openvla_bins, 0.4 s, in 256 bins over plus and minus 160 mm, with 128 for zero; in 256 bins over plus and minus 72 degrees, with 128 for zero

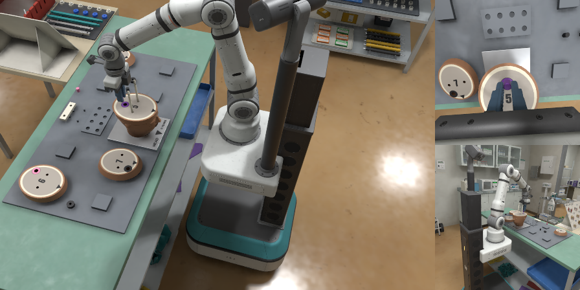R -346 -175 1512, -2 61 79, 25 -76 60, 13. Base. Camera 1293, 3 -61 -79

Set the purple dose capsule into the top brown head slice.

135 138 136 128 128 129 24 128 128 128
